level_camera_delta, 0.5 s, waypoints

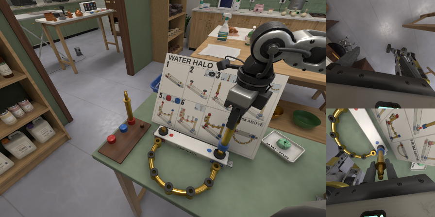R 196 299 287, 0 100 0, 71 0 70, 27. L -536 195 17, 0 100 0, 92 0 39, 110. Base. Head -23 41. Camera 1345, 0 66 75, 100 0 0

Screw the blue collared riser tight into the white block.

R500509500500498500473 L500500500 B500500500 E501500
